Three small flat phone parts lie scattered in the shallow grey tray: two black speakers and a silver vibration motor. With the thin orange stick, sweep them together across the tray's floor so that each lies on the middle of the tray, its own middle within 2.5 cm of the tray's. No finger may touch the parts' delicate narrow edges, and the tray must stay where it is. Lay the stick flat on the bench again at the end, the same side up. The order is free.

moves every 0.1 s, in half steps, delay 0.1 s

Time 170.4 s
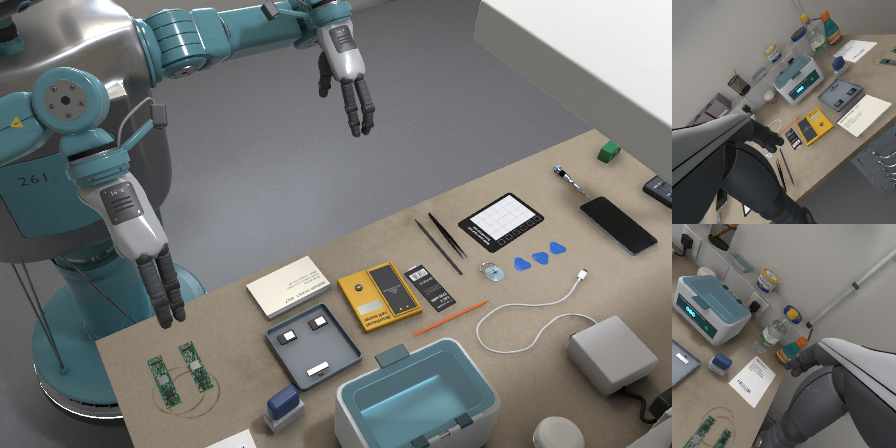C548 R449652364500600500548500412096t515488623i521606624m504606625e369622366 L507661459500600500452500588096t515512623i521394624m504394625e493663533

hold
Lm500502500
Li498500500m500519499
Li496500500m500544485
Li495500500m501556462
Li496500500m502544456
Lm502520467
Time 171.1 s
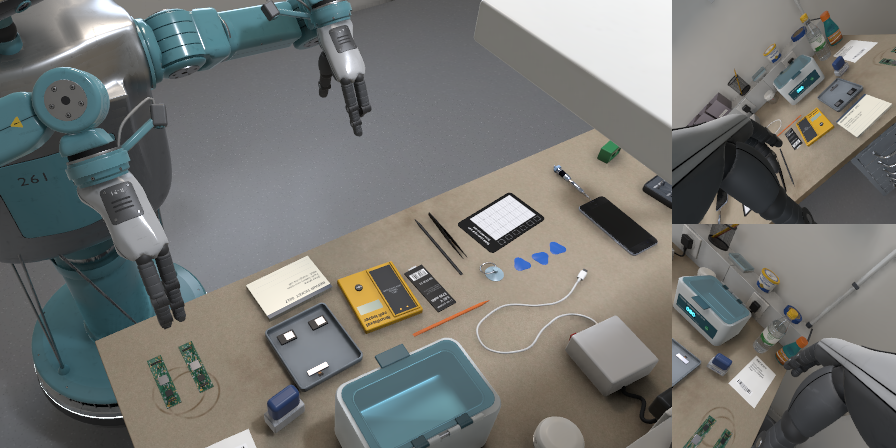C548 R449652364500600500548500412096t515488623i521606624m504606625e369622366 L507661459500600500452500588077t515512623i517394624m505446602e493663533

Lm501505485
Lm500502493
Li500503501m500500495
L506506491t500494501i500511501
L514516475t500489502i500516500
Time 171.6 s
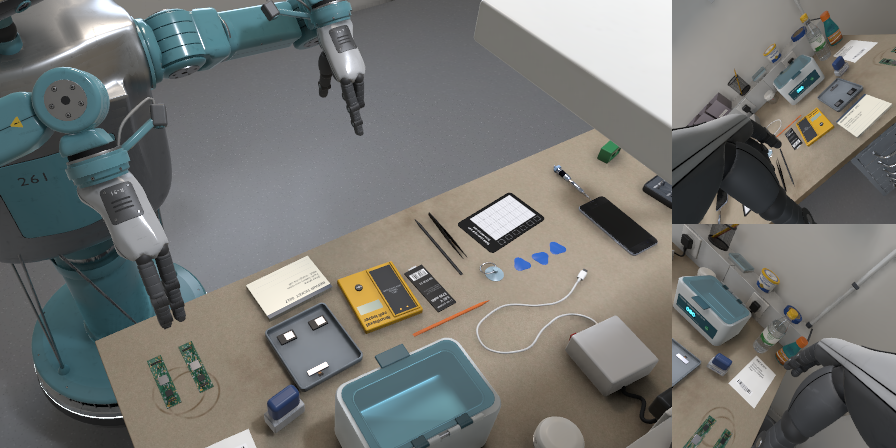C548 R449652364500600500548500412096t515488623i521606624m504606625e369622366 L507661459500600500452500588071t515512623i516396624m506457575e493663533

L525530454t500488501i500514496
L537544435500502500500t500489499i500512489
L544552422t500490494i500512484
L546556418t500489488i501511487
L548556417t500488484i501510493
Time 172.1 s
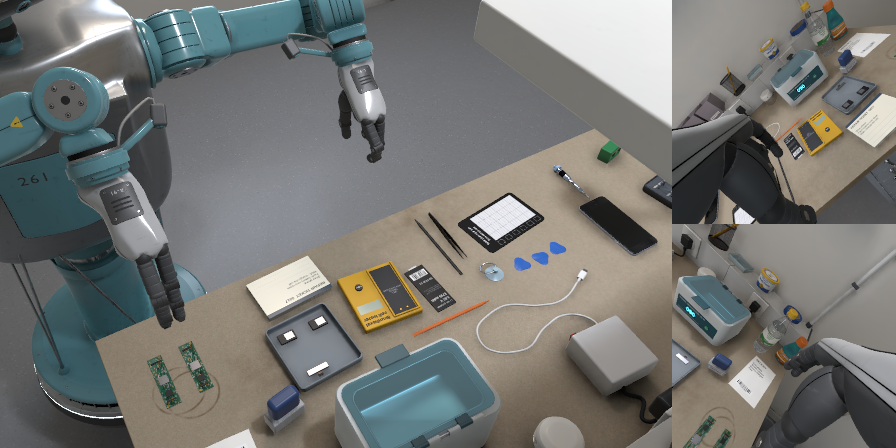C548 R449652364500600500548500412096t515488623i521606624m504606625e369622366 L515672443500600501453499588041t516494622i516421612m506456574e497658529

L547556415497502500500t500490487i501509498
L548556414t501488492i501511499
L549558416t501490497i501511500
L547558415499502498500t502490499i501505500
L547556415t501492500i500504500
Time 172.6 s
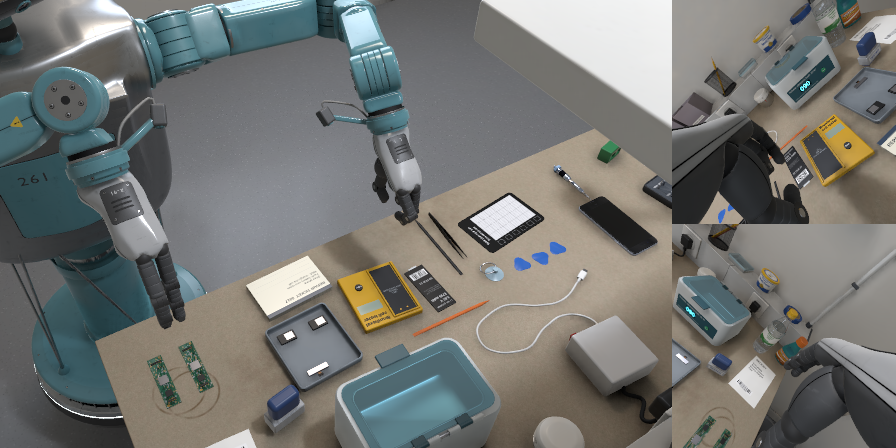C548 R449652364500600500548500412096t515488623i521606624m504606625e369622366 L528687421499600500454499589017t517477607i518436608m506456574e506646516

Re498500501 L548556414t501494500e524472412
L548556414i500501500e519478406
L547556415497502500500t500499498i501507497m500500499e513480398
L546552418t500501500i500501500m500501500e504474392
L539546431t500499500i500501500m500501500e497480402
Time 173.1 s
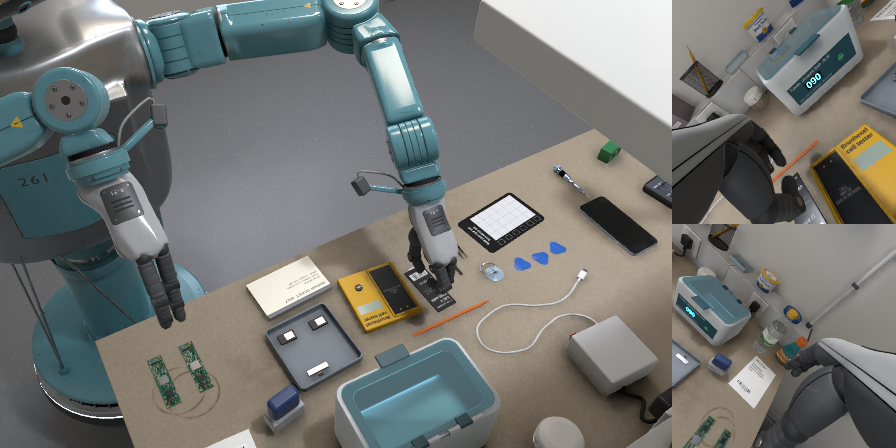C548 R449652364500600500548500412096t515488623i521606624m504606625e369622366 L541702398499600500455499590007t518470606i518440607m506456574e511638491

L529532448498500497500t501493498i501505498m500500499
L517518470t500498500i500499500m500499500
L508508487t500499500
Lm500500501
hold
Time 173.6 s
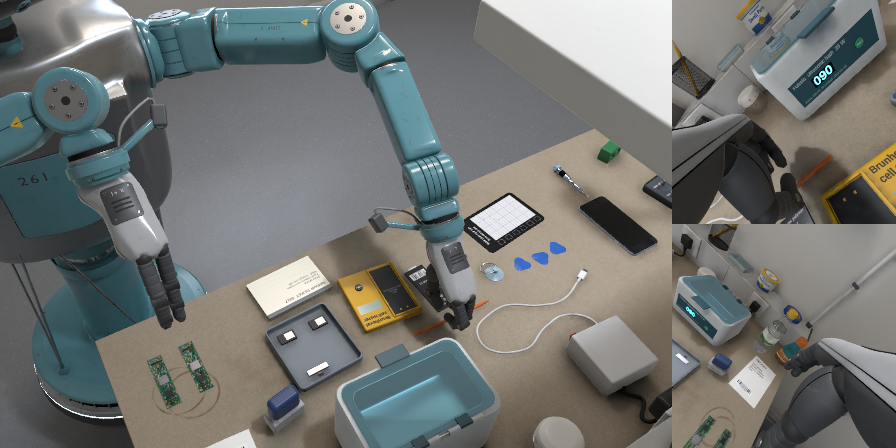C548 R449652364500600500548500412096t515488623i521606624m504606625e368622366 L546708389500600500456501590005t518467606i518440607m506456574e511637475

hold
L499506498
L496520498
L496528498
L499528498
L500524500
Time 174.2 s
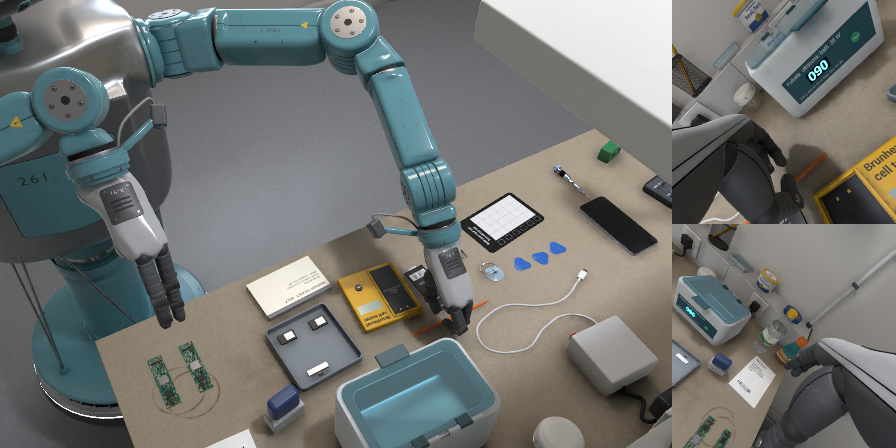C548 R449652364500600500548500412096t515488623i521606624m504606625e368622366 L545712388500600499456501590005t518468606i518439607m506457574e511638474

L500520500
L500514500
L500508500
L500504500
hold
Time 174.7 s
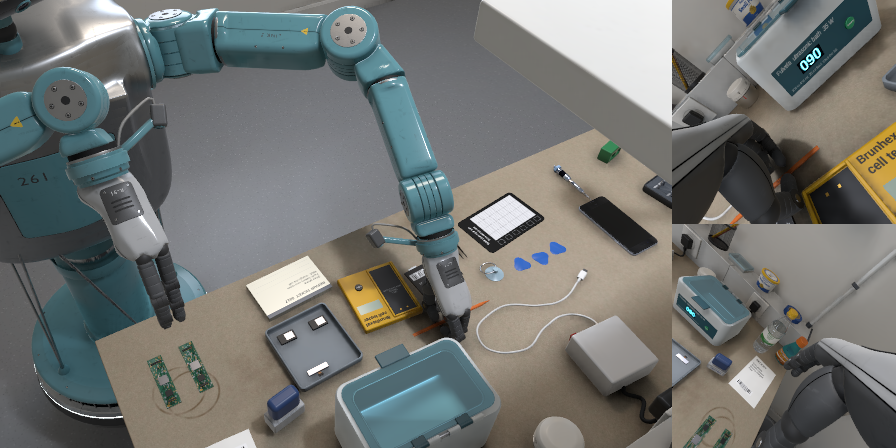C548 R449652364500600500548500412096t515488623i521606624m504606625e368622366 L545716388501600499456501590005t518468606i518439607m506457574e511639472

L500504500i500499501
hold
Li499499501
Lt500500501
hold
Li499498502
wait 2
Lt500497500i500502501
Lt500495500i501505500
hold
L500504503i501505500
L500502503i500505500
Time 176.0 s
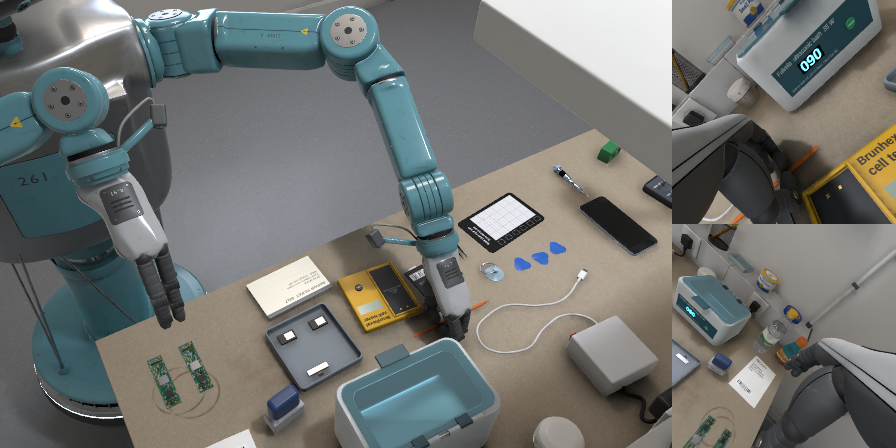C548 R449652364500600500548500412096t515488623i521606624m504606625e368622366 L545716388501600499456501590000t518464606i519443608m506457574e511640472

Lt500499500
Lt500498500i500504500
Lt500501499i500501499
Lt500499498i500502498m500500498
Li501503498m500500497
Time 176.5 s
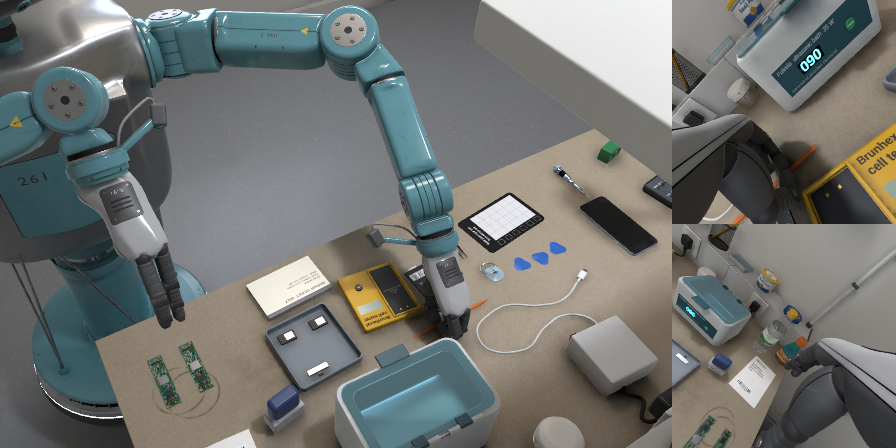C548 R449652364500600500548500412096t515488623i521606624m504606625e368622366 L545716388501600499456501590000t518463607i519446608m506457574e511639472

L500504500t500497498m500500497
Lm500500497
Lm500500497
Lm500500497
Lm500500497
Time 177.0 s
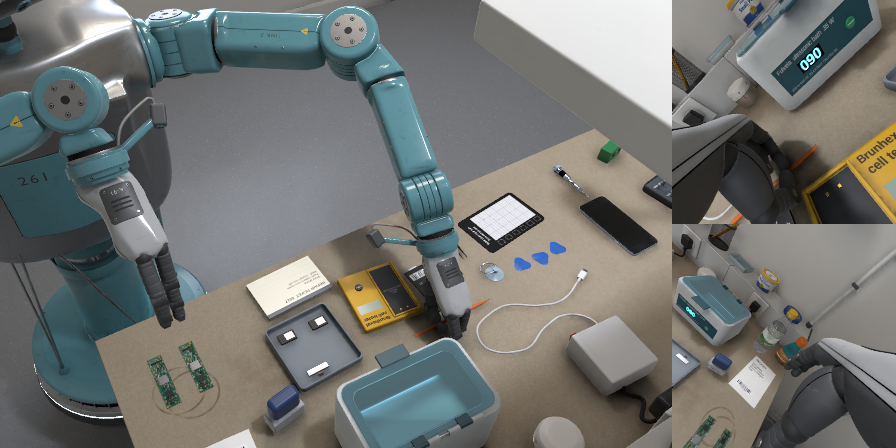C548 R449652364500600500548500412096t515488623i521606624m504606625e368622366 L545716388501600499455501590000t518463606i519447607m506457570e511640472

L500500500t501495498i501505498m500500497
L500494500t502488494i502511494m500499498
L500488500t503482489i503516489m500499498
L500478500t503480487i503517487m500499498e498482501
L500472500i504518487m500499498e497476500
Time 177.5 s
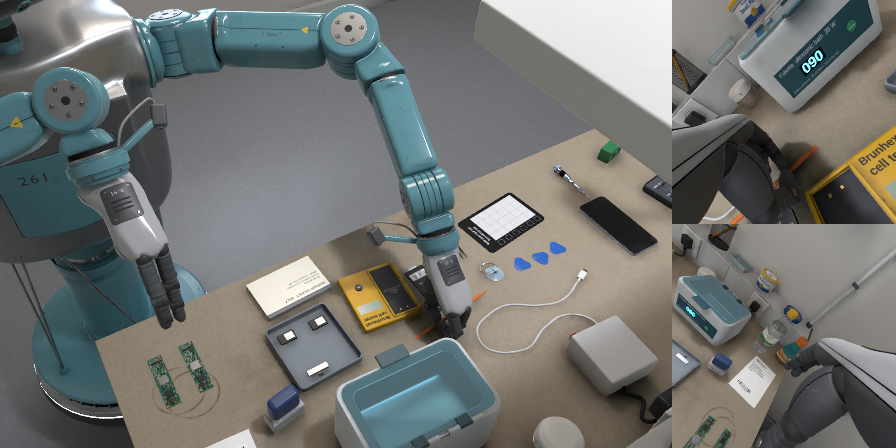C548 R449652364500600500548500412096t515488623i521606624m504606625e368622366 L545715389501600499456501590000t518462606i519447608m506456566e511639473

L499466498m500499498
L499468498
L500478500m500500499
hold
hold
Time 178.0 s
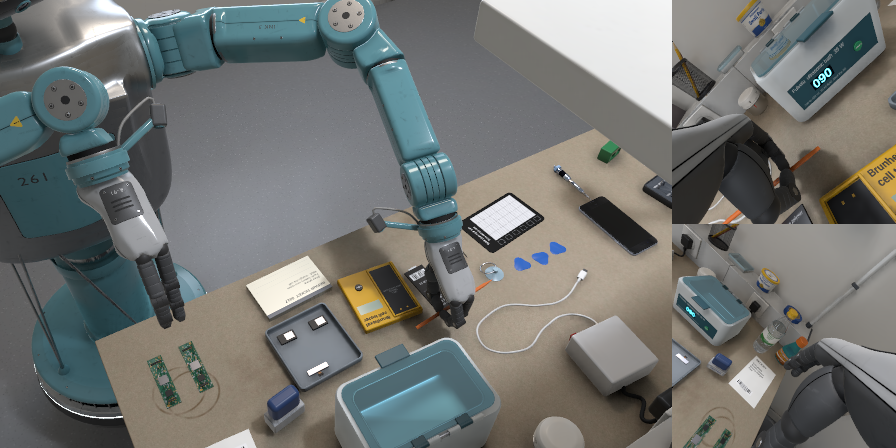C548 R449652364500600500548500412096t515488623i521606624m504606625e368622366 L545707388501600499456501590000t518462606i519447608m506455563e510634474

L500500500498500501500
L492494499496498505500
L482486499494498512500
L468476497487496520500
L459470496482494526500
